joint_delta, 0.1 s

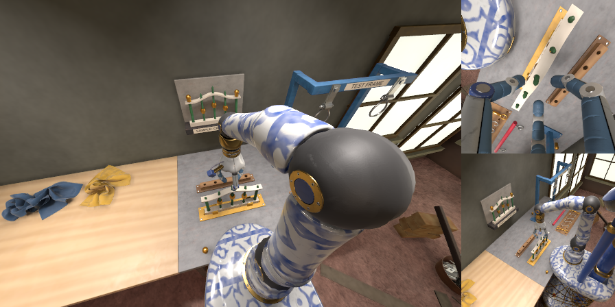R joints -6 -3 1 124 1 65 7, 346 43 215, -10 0 -99, 99 -1 -10, 44, tips 0 -31 147, 26 15 146, -26 15 146. Torso joints 503. Base. Camera 18 131 729, 67 -17 -72, -24 -97 0

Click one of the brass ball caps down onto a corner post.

R500488500480500535500502t500500500i501500500m499500500 B500500500
